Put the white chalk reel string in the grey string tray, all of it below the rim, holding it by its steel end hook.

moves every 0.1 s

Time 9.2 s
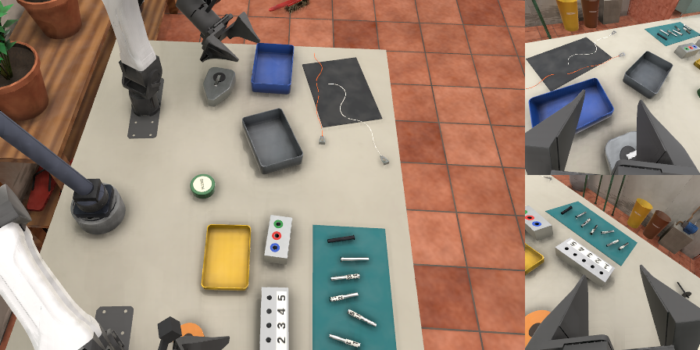C557 R491683281587540528547444432075 L491686454570549447436508424075

hold
L502500498500501500500
L505500496500504501493
L510501492501507502500
L516501487502512504493
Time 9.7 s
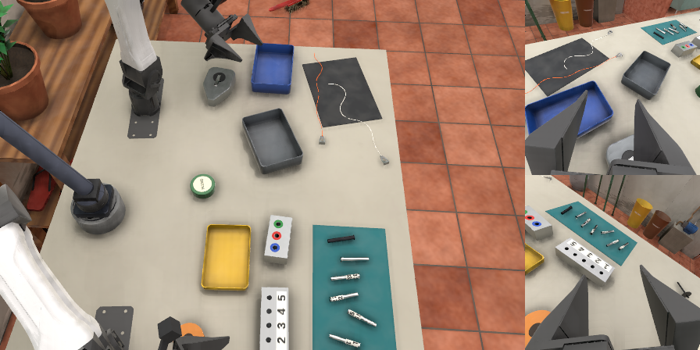C557 R491683281587540528547444432075 L494686452566550443431508428061

L523502482503515505500
L529503478504517506494
L533503474505518507500
L536504472506519507493
L540505470507518507500
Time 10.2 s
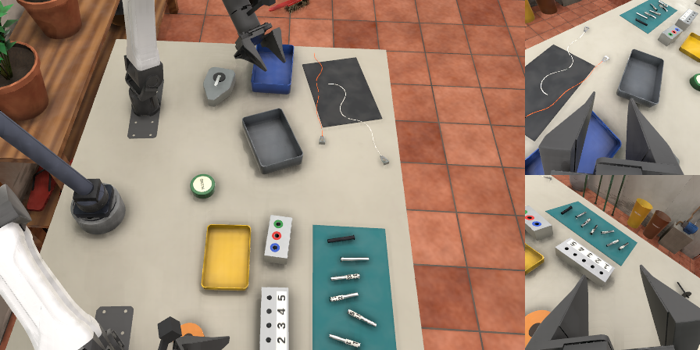C557 R491683281587540528547444432075 L509687441543560432413506451048

L543506467507517507493
L545507466508514507500
L546508466509512506493
L547509466509510506500
L547510466509509505496
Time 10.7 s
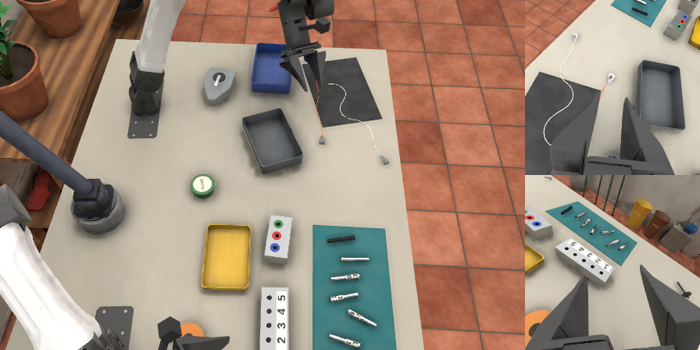C557 R491683281587540528547444432075 L532690425523571434404504471030

L546511467509507504500
L547512466509505503500
L547512467509503502500
L547513467509501501500
L545515468508500501500
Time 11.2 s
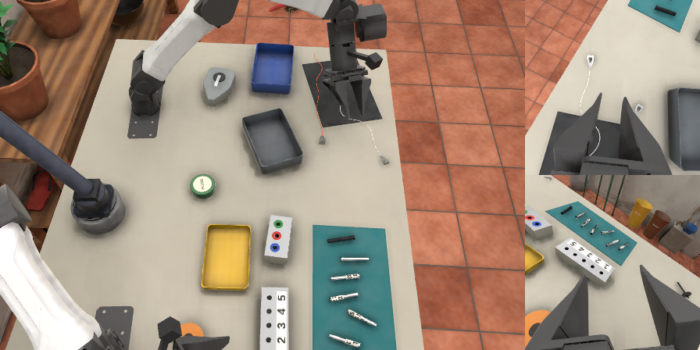C557 R491683281587540528547444432075 L555695410519580444403507478030

L542517469507499500500
L535519472506500500500
L528519477505500500500
L518519483
L510517488502500502500
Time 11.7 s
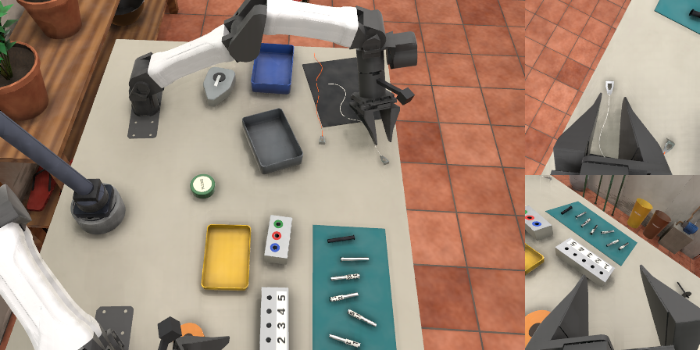C557 R491683281587540528547444432075 L569703399520584449403510478030

L504513493
hold
L500503500500500501500
hold
hold
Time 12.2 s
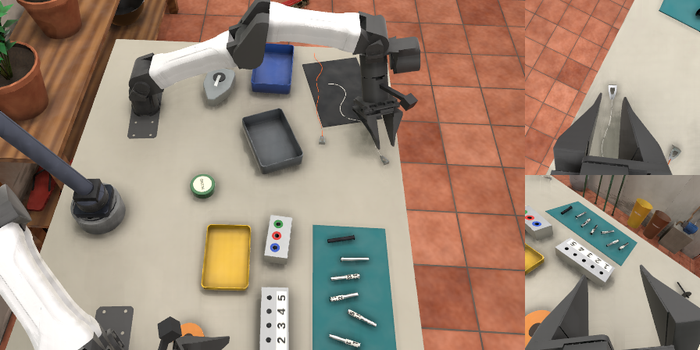C557 R491683281587540528547444432075 L570705397519584450403510479030

L500503497
L501505493501499500500
L502510490502498500500
L503514488502498499500
L503515491502498498500
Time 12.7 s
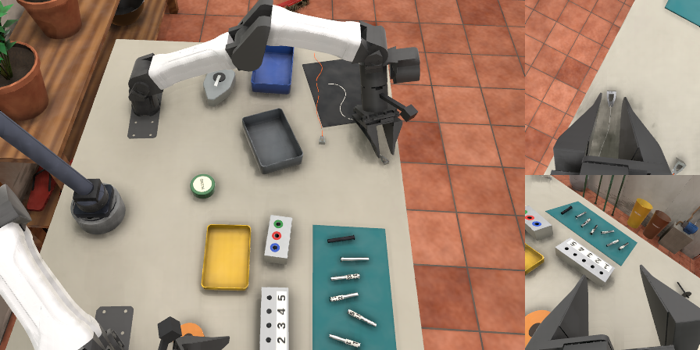C557 R491683281587540528547444432075 L570709394520585451403510478030

L503513495
L502511497
L502507499
L503505501501499499470
hold
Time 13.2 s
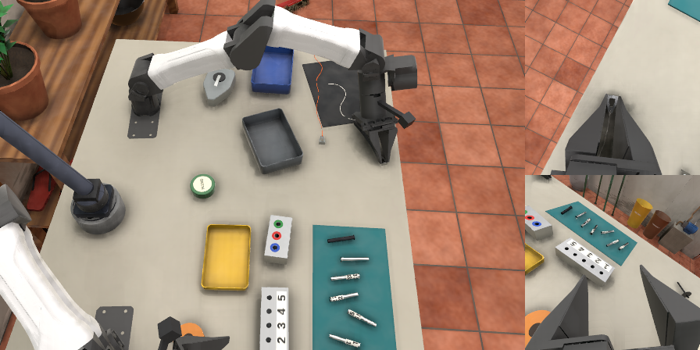C557 R491683281587540528547444432075 L570713392520585451403510477013

hold
L503504502
hold
hold
hold
L497497503
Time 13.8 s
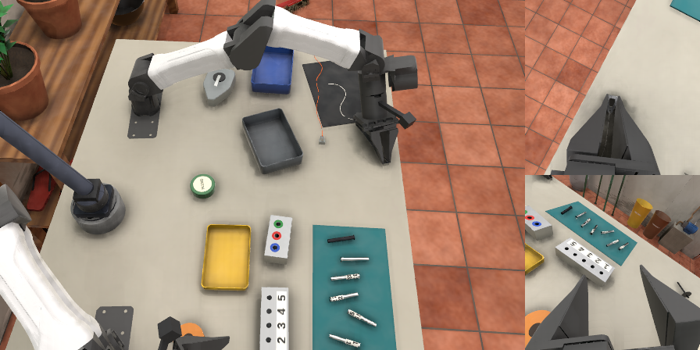C557 R491683281587540528547444432075 L571713392521584450403511477013

L492488504
L485474504505498498500
L480460503507498495500
L476449503508498492500
L474444504509498491500
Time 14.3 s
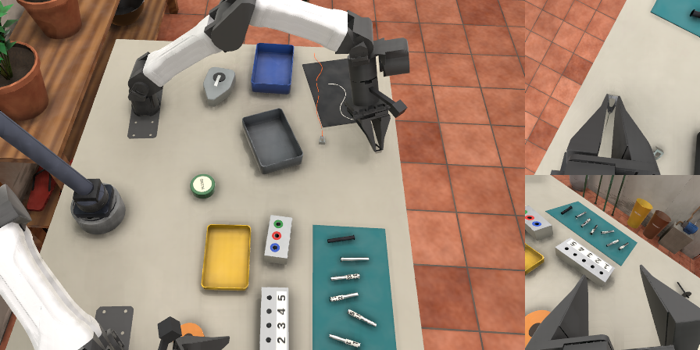C557 R491683281587540528547444432075 L563699393526587457404517477013

L473441505510498490500
L473440504510498489500
L473442504509497490500
L473442504509497490500
L472442504508497490500
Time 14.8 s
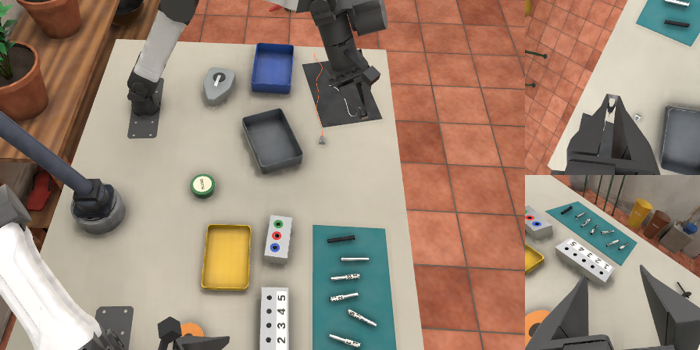C557 R491683281587540528547444432075 L551672395541586472409536478013

L472441504508498490500
L471442504508498491500
L470442504507497491500
L467442504505498493500
L465445504503500495500
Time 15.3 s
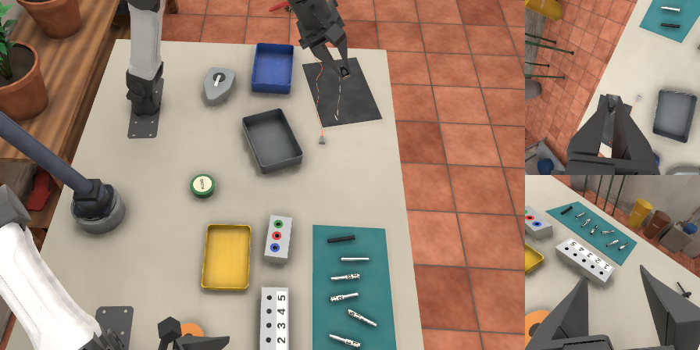C557 R491683281587540528547444432075 L538645396555582483417552480013

L461452503502501498500
L457461503501502499500
L456473503
L458484503500502500500
L464493503500502501500
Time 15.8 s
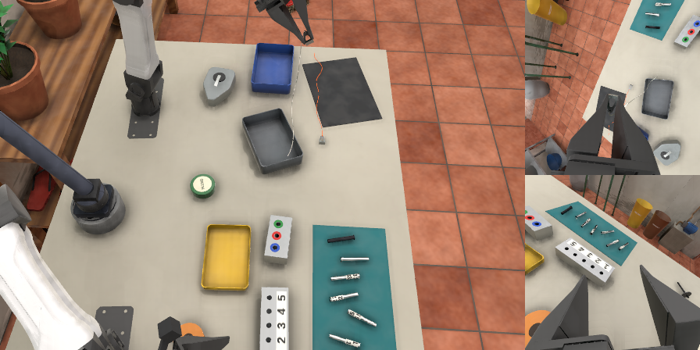C557 R491683281587540528547444432075 L519628397557581482418554483013

L471499503500502501500
L478502502
L485503501500501500500
L492501500
hold
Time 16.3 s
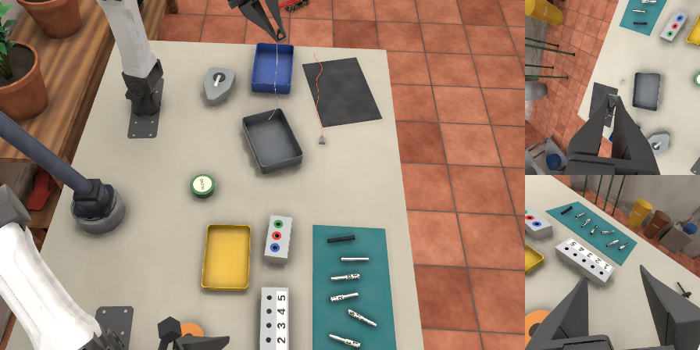C557 R491683281587540528547444432075 L509629398555581481417553485013

hold
hold
hold
hold
hold
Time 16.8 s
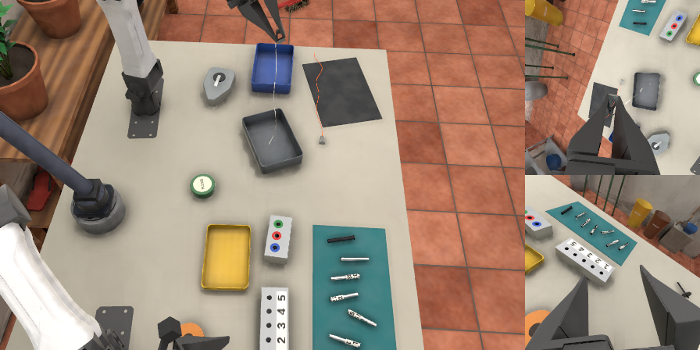C557 R491683281587540528547444432075 L509629398555581481417553485013

hold
hold
hold
hold
hold
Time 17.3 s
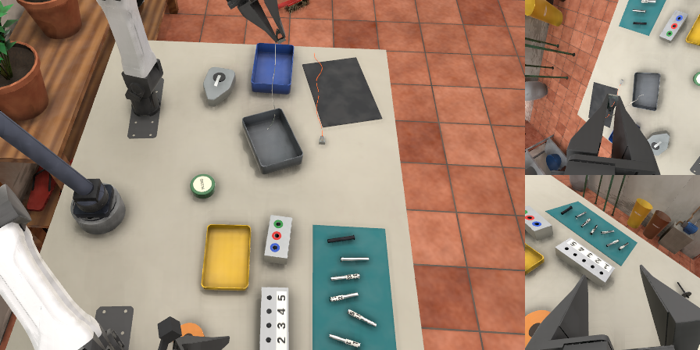C557 R491683281587540528547444432075 L509629398555581481417553485013

hold
hold
hold
hold
hold
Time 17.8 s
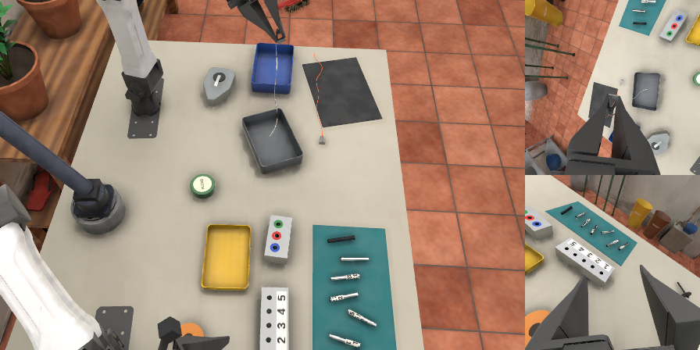C557 R491683281587540528547444432075 L509629398555581481417553485013

hold
hold
hold
hold
hold
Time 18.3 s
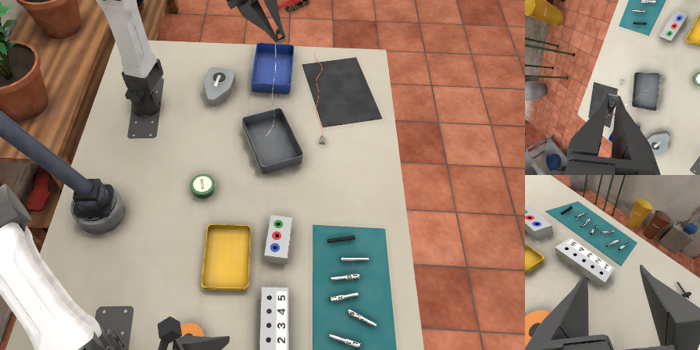C557 R491683281587540528547444432075 L509629398555581481417553485013

hold
hold
hold
hold
hold
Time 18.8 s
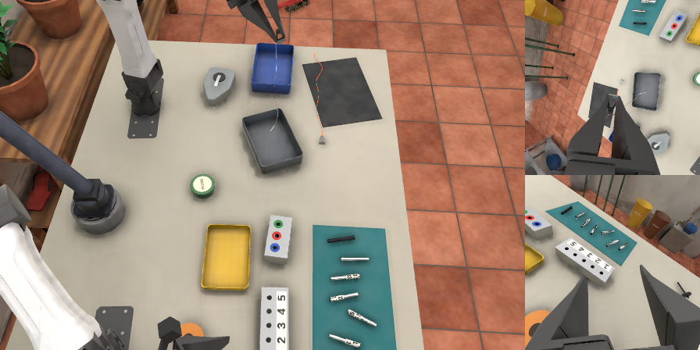C557 R491683281587540528547444432075 L509629398555581481417553485013

hold
hold
hold
hold
hold
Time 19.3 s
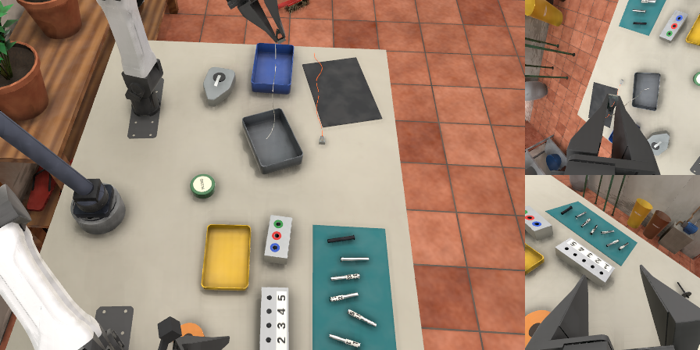C557 R491683281587540528547444432075 L509629398555581481417553485013

hold
hold
hold
hold
hold
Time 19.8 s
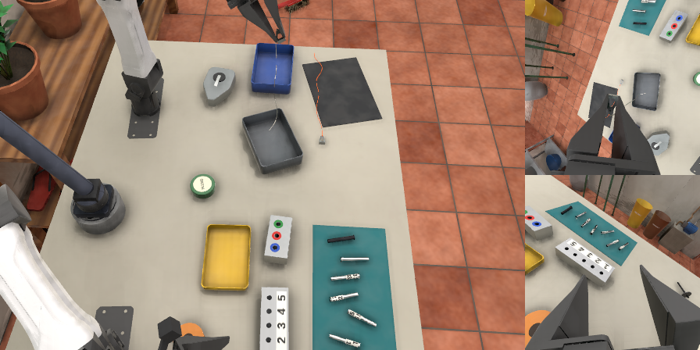C557 R491683281587540528547444432075 L509629398555581481417553485013

hold
hold
hold
hold
hold
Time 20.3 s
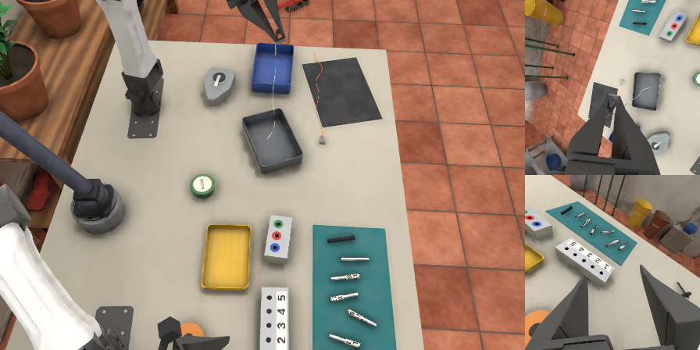C557 R491683281587540528547444432075 L509629398555581481417553485013

hold
hold
hold
hold
hold
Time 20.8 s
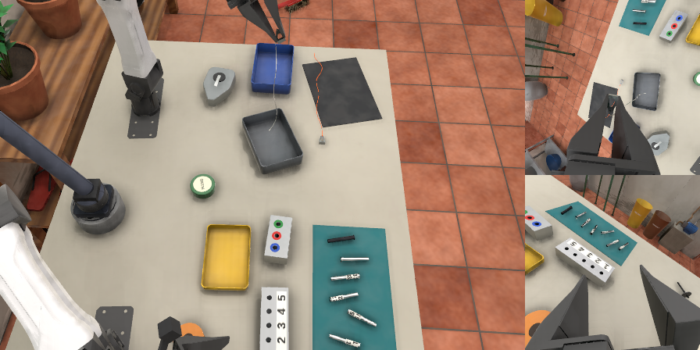C557 R491683281587540528547444432075 L509629398555581481417553485013

hold
hold
hold
hold
L500500500
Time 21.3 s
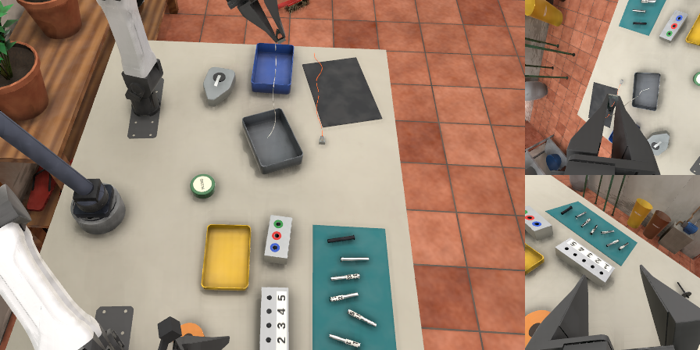C557 R491683281587540528547444432075 L509629398555581481417553485013

L500506500
L501514500
L501528500501500500500
L502540500502500500500
L502550500503499500500
